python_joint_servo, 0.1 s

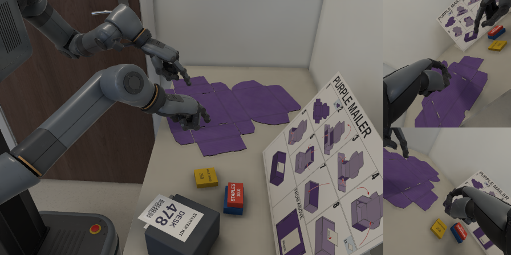R joints 26 35 -39 117 24 -68 30, 571 -56 918, 13 8 -99, 87 46 16, 0, tips 35 78 95, 30 110 121, 6 40 65, -13 38 59. L joints 3 39 -25 136 10 -80 40, 495 184 925, 13 0 -99, -99 8 -13, 0, tips 35 -77 95, 30 -110 121, 6 -40 65, -13 -38 60. Torso joints 649. Base. Camera 647 -687 1394, -8 80 -59, 100 8 -2
right.servo_j([0.448, 0.618, -0.674, 2.046, 0.427, -1.180, 0.530])
right.gripper.move(0.000)
right.move_thumb(0.035, 0.078, 0.095)
right.move_index(0.030, 0.110, 0.121)
right.move_middle(0.006, 0.040, 0.065)
right.move_ring(-0.013, 0.038, 0.059)
left.servo_j([0.046, 0.677, -0.434, 2.371, 0.178, -1.402, 0.699])
left.gripper.move(0.000)
left.move_thumb(0.035, -0.077, 0.095)
left.move_index(0.030, -0.110, 0.121)
left.move_middle(0.006, -0.040, 0.065)
left.move_ring(-0.013, -0.038, 0.060)
torso.move(0.649)
base.move(0.000, 0.000, 0.000)

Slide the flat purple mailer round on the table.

right.servo_j([0.480, 0.540, -0.744, 1.902, 0.402, -1.031, 0.475])
right.move_index(0.029, 0.110, 0.121)
right.move_middle(0.006, 0.040, 0.064)
right.move_ring(-0.013, 0.037, 0.059)
left.servo_j([-0.033, 0.641, -0.458, 2.289, -0.017, -1.303, 0.801])
left.move_thumb(0.036, -0.077, 0.095)
left.move_index(0.029, -0.110, 0.121)
left.move_ring(-0.013, -0.037, 0.060)
